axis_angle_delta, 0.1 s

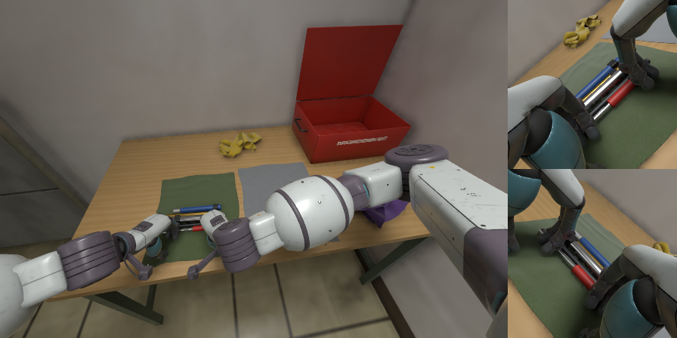R 504 39 822, 8 3 -100, 95 29 8, 28, tips 21 35 153, 30 84 154, 6 83 154. L 524 187 822, 6 -3 -100, -92 38 -7, 34, tips 21 -30 153, 30 -84 155, 6 -84 154. Base. Head -12 45. Camera 206 -17 1420, 69 -15 -71, -21 -98 0

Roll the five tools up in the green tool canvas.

right position: 0.1 0.0 -0.3; rotation: -0.30 0.95 0.00 4.0; gripper: 3.4; thumb: 0.0 -0.4 0.0; index: 0.0 0.0 0.0; middle: 0.0 0.1 0.0
left position: 0.0 0.0 -0.4; rotation: 0.44 0.90 0.00 4.1; gripper: 3.8; thumb: 0.0 0.5 0.1; index: 0.0 0.0 0.0; middle: 0.0 0.0 0.0
base: 0.0 0.0 0.0
